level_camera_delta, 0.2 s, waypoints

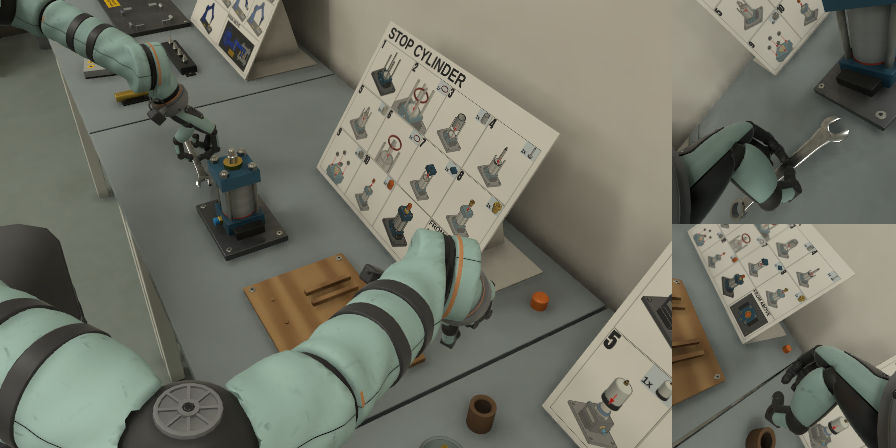R 148 578 495, 0 100 0, 67 0 74, 6, tips 15 26 91, 15 53 92, 6 36 62. L -264 654 980, -21 97 -11, -87 -24 -44, 3, tips 15 -27 91, 16 -47 91, 5 -38 53. Camera 687, 0 64 77, 100 0 0

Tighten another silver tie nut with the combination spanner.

R500500500500500500499t500499500m500500500 L500500500500500500497t501493497i500503498m500500500
